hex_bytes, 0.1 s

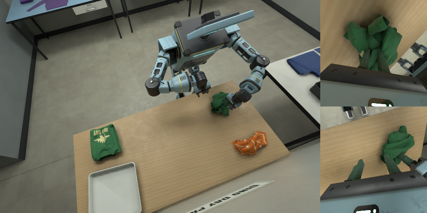R 258 952 632, 25 96 8, 92 -27 28, 59. L 452 1057 595, -22 94 26, -62 -34 71, 23. Base. Camera 1131, -6 87 49, 100 7 0

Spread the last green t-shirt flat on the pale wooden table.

8008008008008008007587FC80C803800800800DE2800800800
